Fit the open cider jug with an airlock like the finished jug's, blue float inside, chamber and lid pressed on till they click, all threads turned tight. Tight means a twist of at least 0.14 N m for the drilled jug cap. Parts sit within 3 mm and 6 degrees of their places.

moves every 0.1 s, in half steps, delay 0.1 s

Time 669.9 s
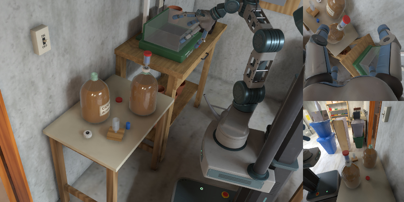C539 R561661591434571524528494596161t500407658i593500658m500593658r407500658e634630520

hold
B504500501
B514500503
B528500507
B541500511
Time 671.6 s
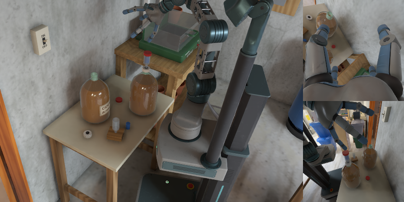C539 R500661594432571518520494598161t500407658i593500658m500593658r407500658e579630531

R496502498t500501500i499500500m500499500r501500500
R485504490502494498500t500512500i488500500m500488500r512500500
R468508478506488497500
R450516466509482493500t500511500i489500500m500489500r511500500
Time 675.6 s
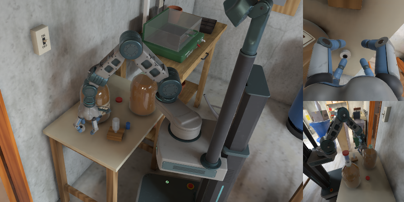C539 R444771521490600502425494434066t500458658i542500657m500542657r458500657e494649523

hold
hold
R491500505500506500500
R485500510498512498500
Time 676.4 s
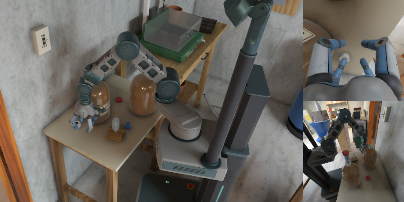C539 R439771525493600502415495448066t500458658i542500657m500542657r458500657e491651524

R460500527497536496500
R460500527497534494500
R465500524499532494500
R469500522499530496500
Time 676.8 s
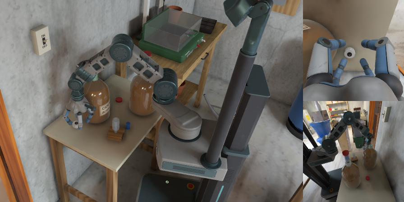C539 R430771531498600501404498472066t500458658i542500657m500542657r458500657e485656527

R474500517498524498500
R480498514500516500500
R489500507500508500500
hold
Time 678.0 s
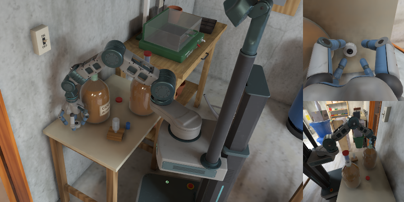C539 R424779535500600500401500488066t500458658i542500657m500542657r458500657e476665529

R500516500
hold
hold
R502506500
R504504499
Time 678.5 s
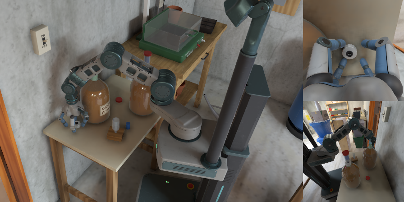C539 R424782535500600500401500488066t500457658i542500657m500542657r458500657e475667529

hold
hold
hold
Rt500505500i495500500m500495500r505500500
hold
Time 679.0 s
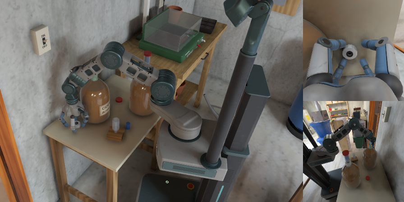C539 R424782535500600500401500488066t500458657i542500657m500542657r458500657e475667529

hold
Rt500505500i495500500m500495500r505500500
Rt500505500i495500500m500495500r505500500
Rt500505500
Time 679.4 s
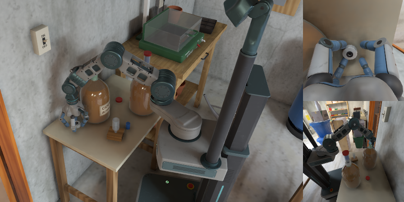C539 R424782535500600500401500488057t500462658i538500657m500538657r463500657e475667529

Rt500505500i495500500m500495500r505500500
Rt500505500i495500500m500495500r505500500
Rt500506500r505500500
Rt500506500i495500500m500495500r505500500
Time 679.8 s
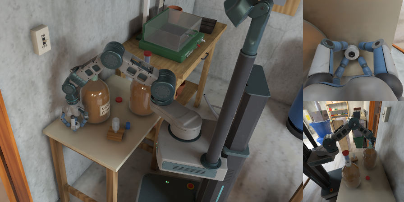C539 R424782535500600500401500488048t500466658i532500657m500533657r468500657e475667529

Rt500506500i495500500m500495500r505500500
Rt500501499i501500500r499500500
Ri501500500m500495500
Rt500505498i494500498m500496498r506500498
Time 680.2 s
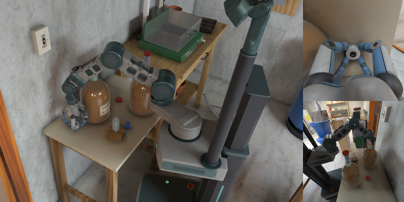C539 R424782535501600500401501488041t500469658i530500658m500528658r470500658e475667529

Rt500511497i487500495m500490496r514500495
Rt500515495i480500492m500484493r520500492
R500494500i480500492m500483492r520500492
R498474500500498500500t500514495r519500492
R497446496500492502500
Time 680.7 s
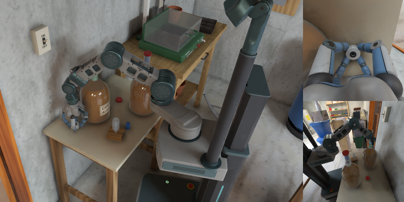C539 R424782535500600500401500488038t500470657i528500657m500527657r472500657e475667529

R494426487501486506500m500484493
R487416474503478512500
R482414464502472516500
R479418459504470519500
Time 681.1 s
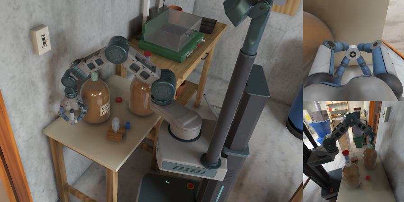C539 R422768532495600501403495478038t500470657i528500657m500526657r472500657e481657527

R477426457504468521500e544462485
R477434457503468523500e542468489
R481438459503468523500e539472491
R481438461506468521500
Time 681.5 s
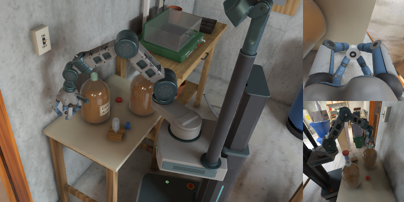C539 R417751523479598501412482455038t500470657i528500657m500526657r472500657e491648523

R482438466508468519500
R487434472508468515500
R494430479509466511500
R503424490511464505500
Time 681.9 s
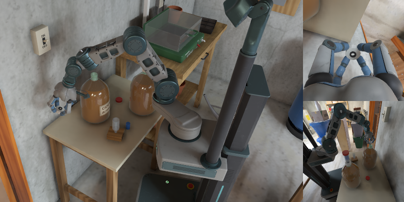C539 R413738516466594499429474435038t500470657i528500657m500526657r472500657e499642521

R515420508514464502500i481499492r519499492
R529418530514468500500i481499492r519499492
R542420550514472500500i481499492r519499492
R553428565513478496500i481499492r519499492
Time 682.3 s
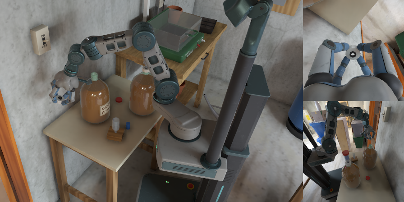C539 R416721517464593499449479416038t500470657i528500657m500526657r472500657e508637523

R556438573511482491500i481498492r519498492
R557446578509488489500i481498492r519498492
R557450579508492487500i481498492r519498492
R558454584506496483500i481498492r519498492
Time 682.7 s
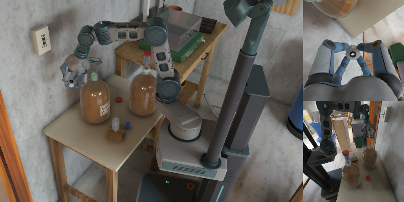C539 R428707532468595502461489409038t500470657i528500657m500526657r472500657e520633528

R558460588504498480500i481498492r519498492
R554464585502500480500i481498492r519498492
R551468579500502482500i481498492r519498492
R542476566500500484500i481498492r519498492
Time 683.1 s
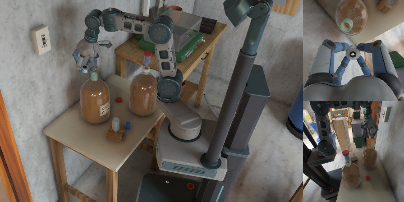C539 R439698548478597504463495407038t500470657i528500657m500526657r472500657e525633532

R530486550499496488500i481498492r519498492
R518492530501496492500i481498492r519498492
R506498513500498496500i481498492r519498492
Ri481498492r519498492
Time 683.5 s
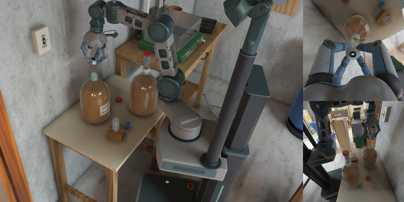C539 R448693561488599503465499406038t500470657i528500657m500526657r472500657e524633535

R500500500i481498492r519498492
Ri481498492r519498492
R500508500500500498500i481497492r519497492
R498522500499500496500i481497492r519497492e493504509
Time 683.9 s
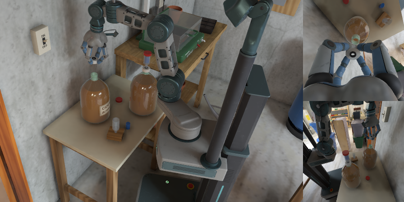C539 R449693561489599503465499406038t500470657i528500657m500526657r472500657e524633535

R496536498497500492500i481497492r519497492e482508512
R499544496496500485500i481497492r519497492
R497548496496500485500i481497492r519497492
R496548498497500490500i481497492r519497492
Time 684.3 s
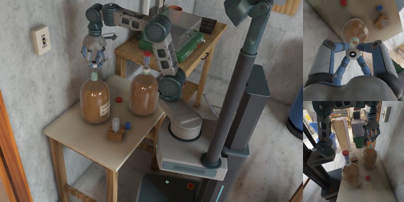C539 R449700561495600501465500406038t500470657i528500657m500526657r472500657e520635537

R500542500i481497492r519497492
R500532498i481497492r519497492
R500522498t500513495i481497492r519497492
R500512500i481497492r519497492
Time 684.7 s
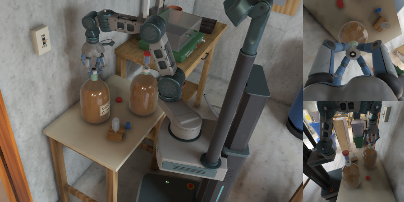C539 R448709560500600500465500406038t500470657i528500657m500526657r472500657e516637538

R500508500i481497492r519497492
R500506500i481497492r519497492
R500508500i481497492r519497492
R500508500i481497491r519497492
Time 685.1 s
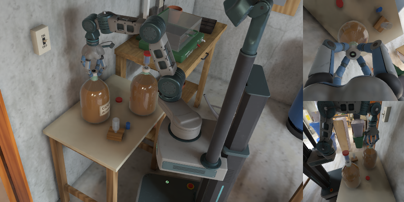C539 R448711560500600500465500406038t500470657i528500657m500526657r472500657e516637538

R500508500i481497491r519497492
Ri481497491r519497492
Ri481497492r519497492
Ri481497492r519497492
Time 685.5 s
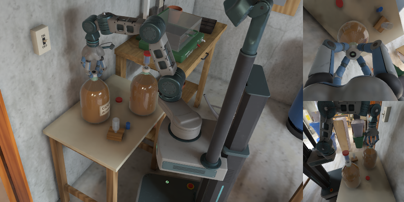C539 R448713560500600500465500406038t500470657i528500657m500526657r472500657e516637538

Ri481497492r519497492
R500502500i481497492r519497492
R500508500i481497491r519497492
R500508500500514500500i481497491r519497492
R498504500500540500500i481496491r518496492
R498504500500570500500i481496491r519496492
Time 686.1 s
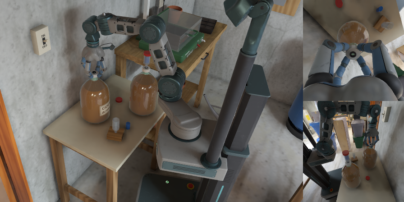C539 R448714560500600500461500408038t500470657i528500657m500526657r472500657e516637538

R498504502500594500500i481496491m500485493r518496492
R498504502500608500500i481496492r518496492
R498504502498612500500i481496492r519496492
R498504502498612500500i481496492r519496492
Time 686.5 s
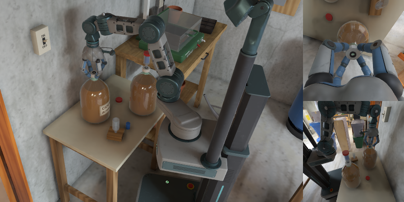C539 R448714560500600500414500449037t500470657i528500657m500526657r472500657e515636537

R498504502500612500500i481496492r519496492e496500498
R498504502500614500500i481496491r518496492
R500504502500614500500i481496491r519496492
R500504502500612500500i481496491r518496492
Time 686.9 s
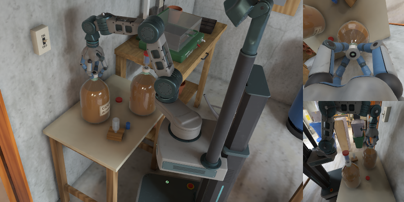C539 R448714561500600500404500528037t500470657i528500657m500526657r472500657e514636536

R500504502500612500500i481496492r519496492
R500504502500612500500i481496492r519496492
R500504502500612500500i481496492r519496492
R500504500500612500500i481496492r519496492
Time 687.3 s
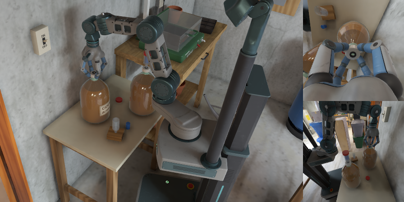C539 R448714561500600500456500590037t500470657i528500657m500526657r472500657e513635534

R500504500500612500500i481496492r519496492e499498492
R500504500502612500500i481496492r519496492
R500504500502612500500i481496492r519496492
R500504500500614500500i481496492r519496492
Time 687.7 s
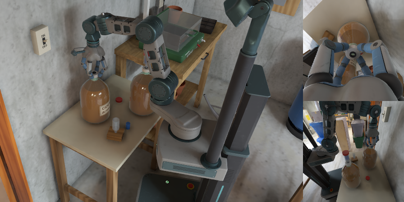C539 R449714561500600500535500594038t500470657i528500657m500526657r472500657e512634532

R500504500500614500500i481496492r519496492
R500504500500612500500i481496492r519496492
R500504498502612500500i481496492r519496492e497498490
R500504500502600500500i481496492r519496492
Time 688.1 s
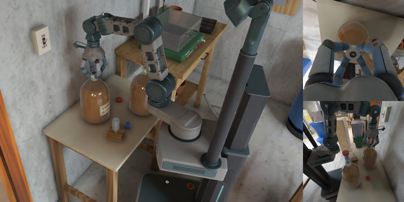C539 R449714561500600499593500537038t500470657i528500657m500526657r472500657e511634528

R500504500500576500500i481496492r519496492
R498504500500550500500i481496492m500486494r519496492
Ri481496492r519496492
Ri481496492r519496492
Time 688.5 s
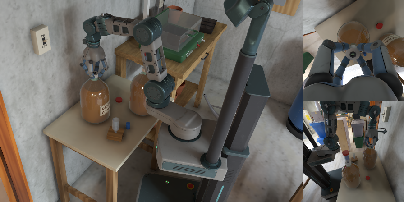C539 R449714561500600500598500481038t500470657i528500657m500526657r472500657e511633527

Ri481496492r519496492
Ri481496492r519495492
R500500500i481495492r519495492
Ri481495492r519495492
Ri481495492r519495492
Ri481495492r519495492
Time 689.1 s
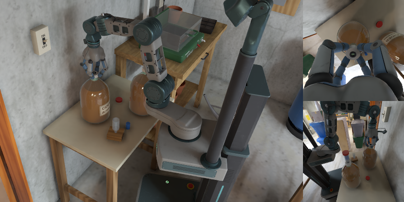C539 R449714561500600500598500479040t500469657i529500657m500527657r471500657e511633526

Rt500508497i488497495m500491496r512497495
Rt500501499i498499499m500499499r502499499
Rt500498500i502500500m500502500r498500500
Rt500496500i504500500m500504500r496500500
Rt500494500i507500500m500507500r493500500
Rt500494500i507500500m500508500r493500500
Rt500497500i505500500r495500500
Rm500503501r498500500
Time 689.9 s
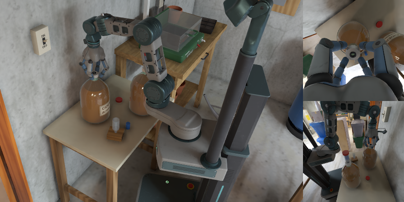C539 R449714561500600500598500479053t500463657i535500657m500534657r464500657e511633526

R500500500500490500500t500501500
R500502502500468500500
R498502502500440500500
R498502502500416500500
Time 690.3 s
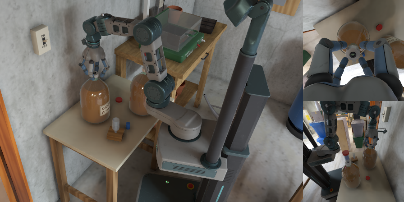C539 R449715561500600500600500495054t500463657i537500657m500536658r463500657e511633527

R500500502500402500500
R500500502500396500500
R500500502500394500500
R498500500500394500500
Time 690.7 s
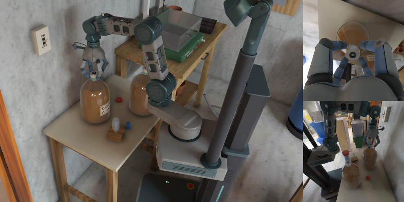C539 R449715561500600500578500563054t500463657i537500657m500536658r463500657e511634529

R498498500500394500500
R498498500500396500500e508504519
R498498500500396500500
R500500502500394500500
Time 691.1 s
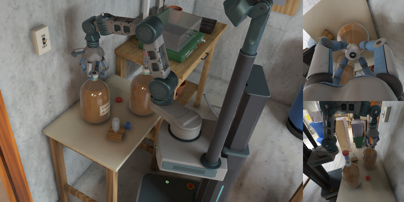C539 R448714561500600500511500599054t500463657i537500657m500536658r463500657e513634532

R498500500500394500500
R498500498500396500500
R498500498500396500500
R498498498500394500500
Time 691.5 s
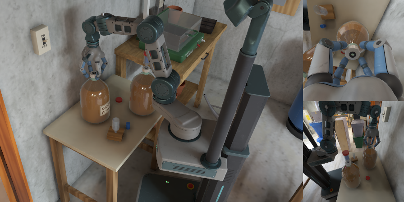C539 R448714561500600500446500584054t500463657i537500657m500536658r463500657e514635534

R498498498500394500500
R500500498500396500500
R500500498500404498500
R500500498500424498500
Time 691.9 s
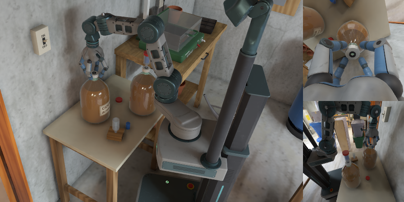C539 R448714561500600500401500512054t500463657i537500657m500536658r463500657e514636536

R500500500500450500500
R500500500500476500500
hold
hold
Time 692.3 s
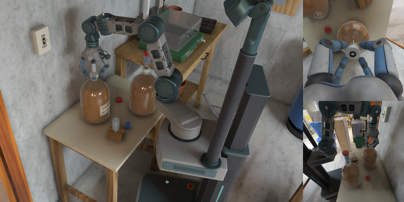C539 R448714561500600500402500480054t500463657i537500657m500536658r463500657e514636536

hold
Rt500505500i495500500m500494500r505500500
hold
Rt500505500r505500500
Rt500501500i495500500m500494500r505500500
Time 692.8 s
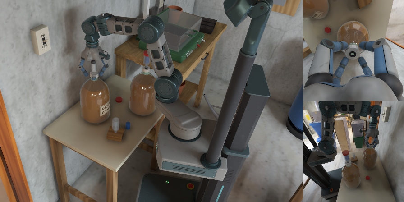C539 R448714561500600500402500481047t500466658i534500657m500533658r466500657e514636536

Rt500499500i495500500m500494500r505500500
Rt500499500r505500500
Ri495500500m500494500r501500500
Rt500503499i497500499m500497499r503500499
